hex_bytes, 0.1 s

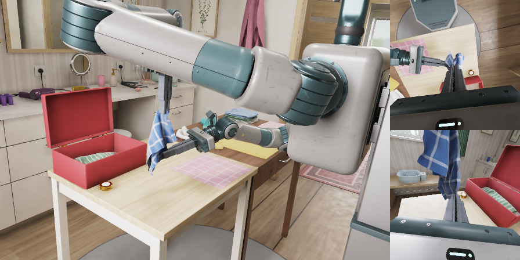R -75 405 997, -85 29 -44, -46 0 89, 2. L -82 229 931, -1 100 0, -63 0 -78, 2. Base. Camera 534, 2 30 95, 100 -7 0

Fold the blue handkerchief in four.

8087F57D18397757DEFFF8168398298138008CDF70800800800
